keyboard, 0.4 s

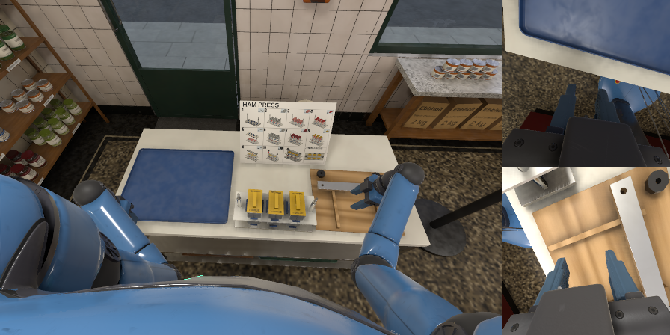R 403 758 347, -30 95 8, 25 0 97, 54. L -449 761 265, 0 100 0, 100 0 4, 30. Base. Camera 1744, 0 84 55, 100 0 0

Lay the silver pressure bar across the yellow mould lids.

B 17 -98 6.9
